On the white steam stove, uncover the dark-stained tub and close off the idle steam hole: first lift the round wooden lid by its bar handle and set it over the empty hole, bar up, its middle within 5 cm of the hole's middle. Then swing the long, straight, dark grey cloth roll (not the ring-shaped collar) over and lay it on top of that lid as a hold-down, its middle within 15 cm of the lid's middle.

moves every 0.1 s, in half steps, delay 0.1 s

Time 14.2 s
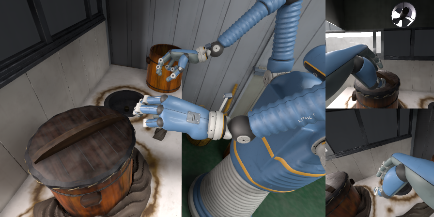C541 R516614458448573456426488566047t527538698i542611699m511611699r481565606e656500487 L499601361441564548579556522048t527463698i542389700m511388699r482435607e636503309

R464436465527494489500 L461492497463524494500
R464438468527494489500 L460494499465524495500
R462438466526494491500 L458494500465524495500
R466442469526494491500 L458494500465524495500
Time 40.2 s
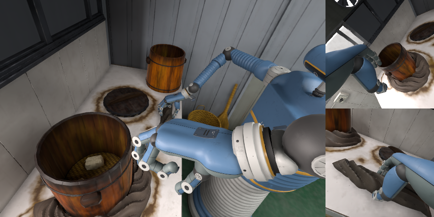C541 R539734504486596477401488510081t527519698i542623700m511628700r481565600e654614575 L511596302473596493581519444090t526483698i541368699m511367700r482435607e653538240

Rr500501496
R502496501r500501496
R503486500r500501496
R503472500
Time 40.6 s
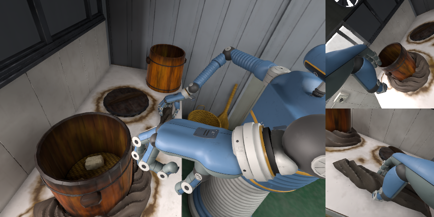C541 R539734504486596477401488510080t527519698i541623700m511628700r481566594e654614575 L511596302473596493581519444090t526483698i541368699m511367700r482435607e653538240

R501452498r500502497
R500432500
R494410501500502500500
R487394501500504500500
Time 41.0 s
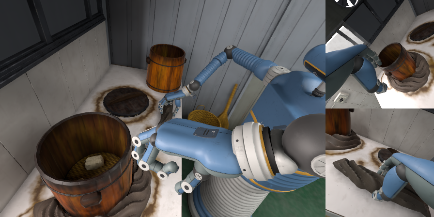C541 R539726504485596477401487510080t527519698i541623700m511627700r481568591e656611576 L511596302473596493581519444090t526483698i541368699m511367700r482435607e653538240

R465392505501512498500
R438400508501520498500
R409426512501530498500
R388452514500536500500
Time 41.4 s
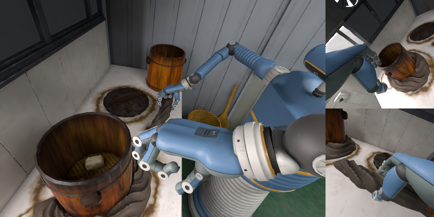C541 R532709506484596478403488519080t527519698i541623700m511627700r481568590e656603576 L512596302473596493581519444090t526483698i541368699m511367700r482435607e653538240

R376476516502540501500
R374486517502542501500t501535495i499484498r500501499
R375490518502544504500 L506496499
R375492518502544504500
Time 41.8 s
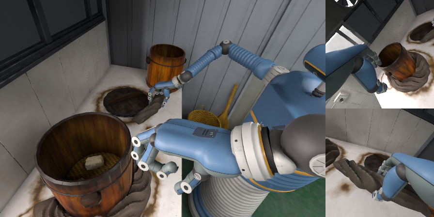C541 R510706510481596482410490541080t527519698i541623700m511627700r481569590e640600569 L511596302473596493581519444090t526483698i541368699m511367700r482435607e653538240

R375494518504544505500
R374492517504544505500
R374494517504544505500
R374496517504544505500
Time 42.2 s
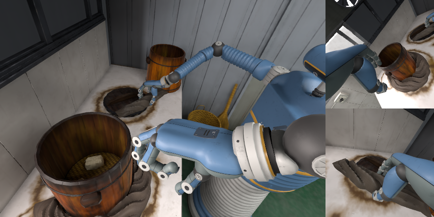C541 R488706513477597488423490563080t526519698i541623700m511627700r481569590e620601556 L511596302473596493581519444090t526483698i541368699m511367700r482435607e653538240

R384512516504540505500
R400532513504536505500e408556377
R433554512504524505500e432568401
R463562508505514506500e455570428
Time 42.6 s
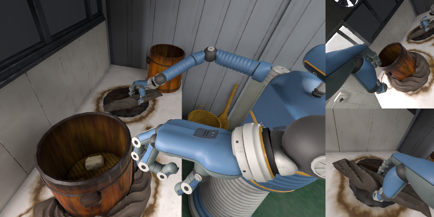C541 R468710517476597493440491579080t526519698i541623700m511627700r481569590e603605537 L511596302473596493581519444090t526483698i541368699m511367700r482435607e653538240

R487556505
R498546503
R503536502
R503528502
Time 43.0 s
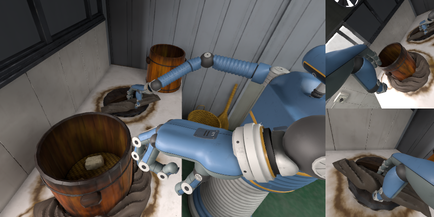C541 R464720517474597496443488581080t526519698i541623700m511627700r481569590e598614529 L511596302473596493581519444090t526483698i541368699m511367700r482435607e654539240

R503518502
hold
hold
hold
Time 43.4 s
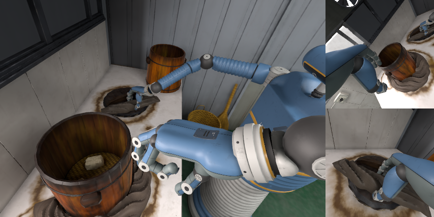C541 R464724517473596496443488581080t526519698i541623700m511627700r481569590e597616528 L511596302473596493581519444090t526483698i541368699m511367700r482435607e653539240

hold
R504496501t500528497i499487498m500485497
Rt500511499i500495499m500494499
Rt500499500i500501500m500501500
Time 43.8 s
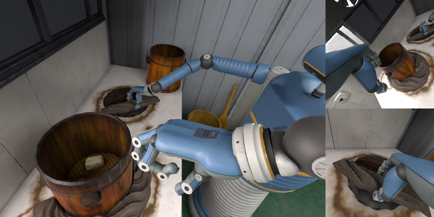C541 R464724517473596496443488581081t526519698i542623700m511628700r481569590e597616528 L511596302473596493581519444090t526483698i541368699m511367700r482435607e653539240

R502494501t500498500i500502500m500502500
Rt500497500i500503500m500503500
R503492502t500497500i500504500m500504500
R503480502t500494500i500511500m500506500r500497507
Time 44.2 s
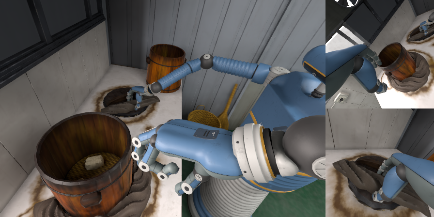C541 R464723517473596496443487581087t526515698i542626700m511631700r481569590e597616528 L511596302473596493581519444090t526483698i541368699m511367700r482435607e653539240

R503464502t500497500r500498508
R506440502t500499500r500498508
R512420501t500501500r500499508e503466509
R527402497502500501500r500498508e513456524 Le482500505
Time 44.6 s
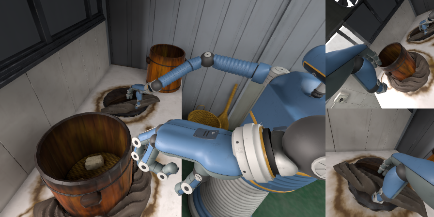C541 R464717517473596497443487581098t526512698i542636700m511636700r481566599e598613529 L511596302473596493581519444090t526483698i541368699m511367700r482435607e653539240

R547398492503500502500t500497500i500504500m500505500e522448535 Le479502505
R576410485505500503500t500489500i500512500m500512500r500499503e531446546
R597426480508500503500e539456552
R611440477508500503500
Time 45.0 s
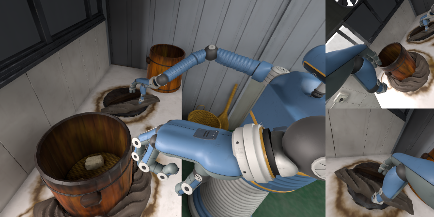C541 R473700516469595500444482581113t526505698i542645700m511645700r481564606e603602537 L511596302473596494581519444090t526483698i541368699m511367700r482435607e653539239

R618450477509500504500
R620456479510500502500
R618458477509500501500e535476534
R610460479509500501500e531480529
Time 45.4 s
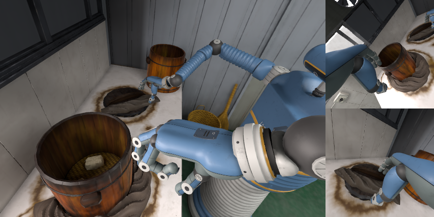C541 R492691511464593506446474580120t526502698i542648700m511648700r481564606e612595547 L511596302473596494581519444090t526483698i541368699m511367700r482435607e653538239

R597466483507500500500e524486522
R578472486506500499500e515488513
R557478488504500498500
R535488495
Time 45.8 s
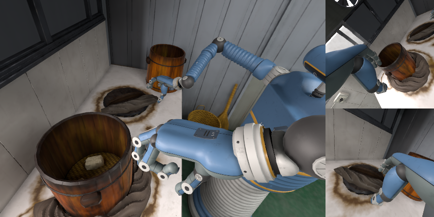C541 R508685508461592510446469578120t526502698i542648700m511648700r481564606e618592553 L511596302473596494581519444090t526483698i541368699m511367700r482435607e653539239

hold
hold
hold
hold
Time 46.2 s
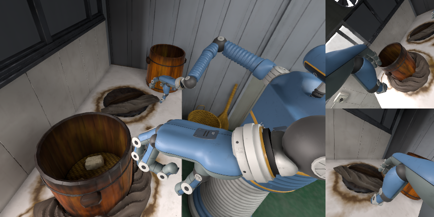C541 R511684507462592511446469578120t526502698i542648700m511648700r481564606e619591553 L511596302473596493581519444090t526483698i541368699m511367700r482435607e653539240

hold
hold
R503498502
R502498504
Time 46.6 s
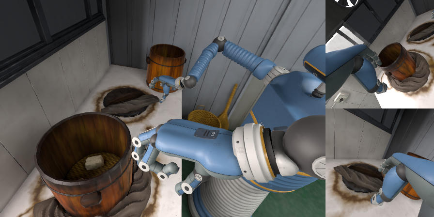C541 R511684507463592511446469578120t526502698i542648700m511648700r481564606e619591553 L511596302473596493581519444090t526483698i541368699m511367700r482435607e653539239

hold
hold
R503498502
hold
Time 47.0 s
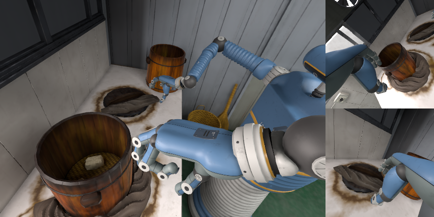C541 R511684508463592511446469578120t526502698i542648700m511648700r481564606e619591553 L511596302473596493581519444090t526483698i541368699m511367700r482435607e653539239

hold
hold
hold
hold
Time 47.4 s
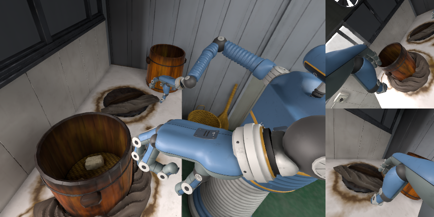C541 R511684508463592511446469578120t526502698i542648700m511648700r481564606e619591554 L511596302473596493581519444090t526483698i541368699m511367700r482435607e653539239

hold
hold
hold
hold
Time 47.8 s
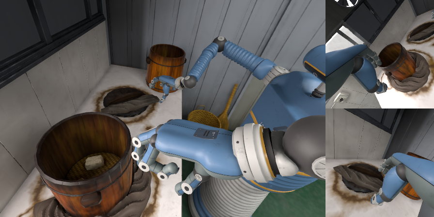C541 R511684508463592511446469578120t526502698i542648700m511648700r481564606e619591554 L511596302473596493581519444090t526483698i541368699m511367700r482435607e653539239

hold
hold
hold
hold
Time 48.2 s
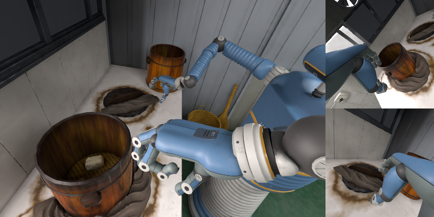C541 R511684508463592511446469578120t526502698i542648700m511648700r481564606e619591554 L511596302473596493581519444090t526483698i541368699m511367700r482435607e653539239

hold
hold
hold
hold
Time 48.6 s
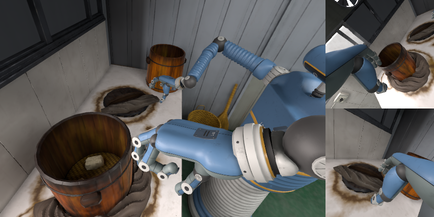C541 R511684508463592511446469578120t526502698i542648700m511648700r481564606e619591554 L511596302473596493581519444090t526483698i541368699m511367700r482435607e653539239

done
